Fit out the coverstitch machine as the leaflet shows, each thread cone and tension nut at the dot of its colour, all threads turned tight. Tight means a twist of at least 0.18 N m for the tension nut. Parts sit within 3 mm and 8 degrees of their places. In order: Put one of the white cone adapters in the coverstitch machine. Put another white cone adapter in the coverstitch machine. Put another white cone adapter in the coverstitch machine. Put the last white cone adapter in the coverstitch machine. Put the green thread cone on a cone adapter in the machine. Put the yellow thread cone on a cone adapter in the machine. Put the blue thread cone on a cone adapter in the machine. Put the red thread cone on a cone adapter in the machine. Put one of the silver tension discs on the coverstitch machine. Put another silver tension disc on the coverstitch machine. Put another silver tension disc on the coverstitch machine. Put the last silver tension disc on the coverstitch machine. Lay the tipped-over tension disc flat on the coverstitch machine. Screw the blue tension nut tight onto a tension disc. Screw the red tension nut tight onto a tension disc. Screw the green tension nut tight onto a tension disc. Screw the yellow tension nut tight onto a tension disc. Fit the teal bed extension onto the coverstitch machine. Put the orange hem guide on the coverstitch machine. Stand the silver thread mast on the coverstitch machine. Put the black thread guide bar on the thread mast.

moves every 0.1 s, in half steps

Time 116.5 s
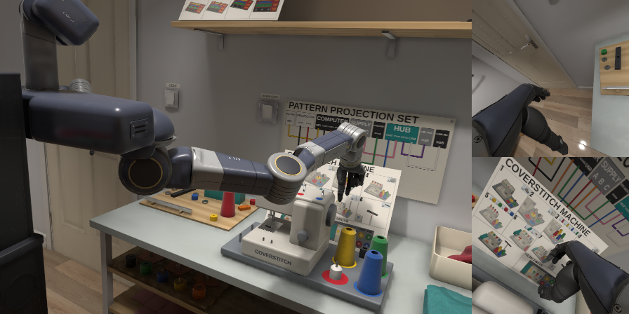C515 R589596522500600500549500587055t515512624i523581625m506582625r490540566l479540559e527561442 L377582567500600500517500401096t515512623i521394624m504394625r487393622l472396602e306550523

R430500577500514500500
R416502563500512500500e497508505
R405502551500512500500e499506496
R399502539500510500500
R397502532502508500500
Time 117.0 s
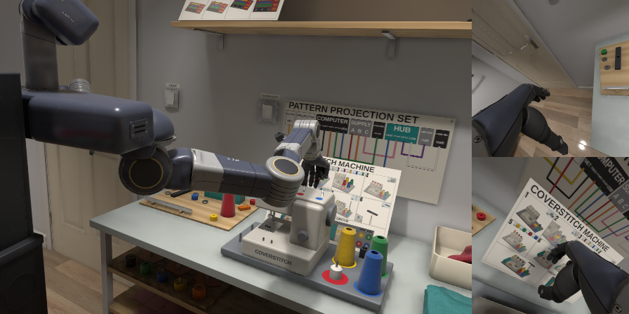C515 R565597538501600500558500582055t515512624i523581625m506582625r490540566l479540560e527564444 L377582567500600500517500401096t515512623i521394624m504394625r487393622l472396602e306550523

R395504528
R395504528e497502512
R395504528e497494522
R395504530
R397506532
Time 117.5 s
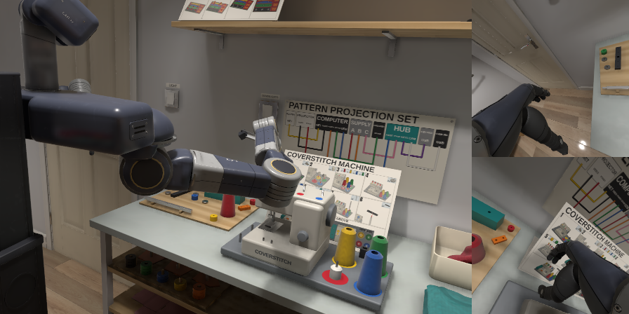C515 R535599547500600501559499581055t515512624i523581625m506582625r490540566l479540560e526565447 L377582567500600500517500401096t515512623i521394624m504394625r487393622l472396602e306550523

R399508539
R404510546e480496561
R408512553e474492570
R415512561e467494575
R422518565
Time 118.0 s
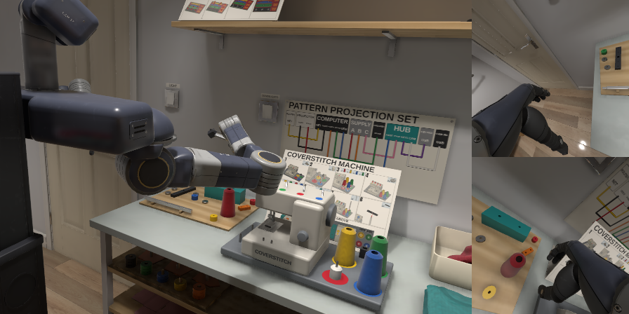C515 R510603562500600500559500581055t515512624i523581625m506582625r490540566l479540560e520565463 L377582567500600500517500401096t515512623i521394624m504394625r487393622l472396602e306550523

R432522565500500500500
R452526551
R473524531
R489514512
R498502502
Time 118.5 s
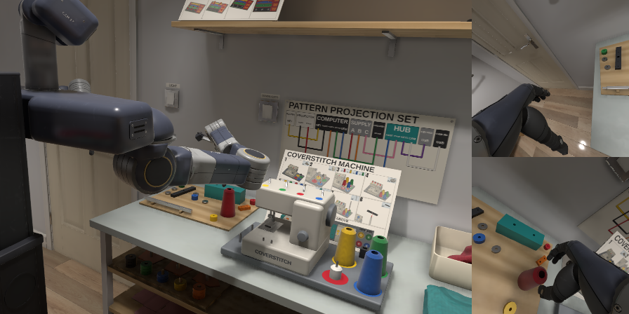C515 R501608572500600500559500581055t515512624i523581625m506582625r490540566l479540560e511567476 L377582567500600500517500401096t515512623i521394624m504394625r487393622l472396602e306550523

hold
hold
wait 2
R501500496
R503500497
hold
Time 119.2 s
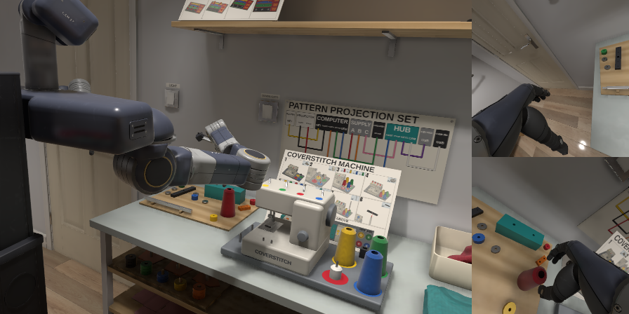C515 R501608572500600500559500581055t515512624i523581625m506582625r490540566l479540560e511567476 L377582567500600500517500401096t515512623i521394624m504394625r487393622l472396602e306550523

hold
hold
R497522495
R497544495t500505500i500496500m500496500e496518501
R499550496t500512500i500488500m500488500e496518499
R500542498t500512500i500488500m500488500
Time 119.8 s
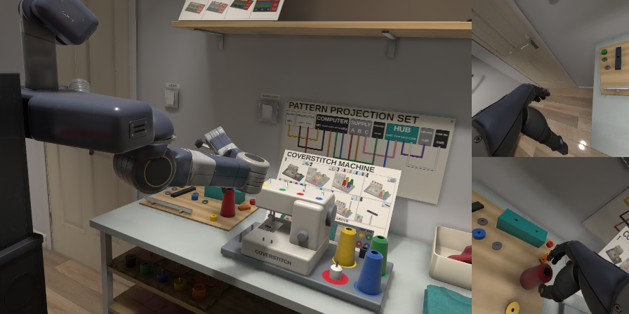C515 R501616572500600500559500581047t515516624i524577625m506577625r490540566l479540560e511570475 L377582567500600500517500401096t515512623i521394624m504394625r487393622l472396602e306550523

R498526498t500502500i500499500m500499500
Rt500507499i500498500m500499499r500500498l500500499
Rt501516497i499494499m500495498r500500497l500500497
Rt502522495i499489498m500490497
Rr500500497
